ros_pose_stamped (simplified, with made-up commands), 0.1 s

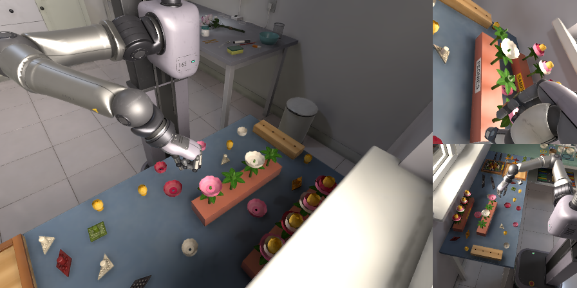R 441 -235 136, -2 -2 -100, 68 73 -2, 7, tips 12 25 104, 13 54 105, 5 37 62, -8 34 55. Base. Camera 723 -423 549, -51 50 -70, 66 75 6
pose: {position: {x: 0.4412, y: -0.2349, z: 0.1356}, orientation: {x: -0.367, y: -0.930, z: 0.012, w: 0.004}}
gripper: {position: 0.0074}
thumb: {thumb_x: 0.0124, thumb_y: 0.0252, thumb_z: 0.1045}
index: {index_x: 0.0128, index_y: 0.0537, index_z: 0.1052}
middle: {middle_x: 0.0055, middle_y: 0.0366, middle_z: 0.0622}
ring: {ring_x: -0.0083, ring_y: 0.0340, ring_z: 0.0553}
base: {forward: 0.0000, left: 0.0000, turn_left: 0.000}

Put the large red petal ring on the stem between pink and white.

pose: {position: {x: 0.4179, y: -0.2417, z: 0.0839}, orientation: {x: -0.352, y: -0.936, z: 0.000, w: 0.000}}
gripper: {position: 0.0075}
thumb: {thumb_x: 0.0125, thumb_y: 0.0253, thumb_z: 0.1045}
index: {index_x: 0.0127, index_y: 0.0538, index_z: 0.1052}
middle: {middle_x: 0.0054, middle_y: 0.0366, middle_z: 0.0619}
ring: {ring_x: -0.0083, ring_y: 0.0338, ring_z: 0.0550}
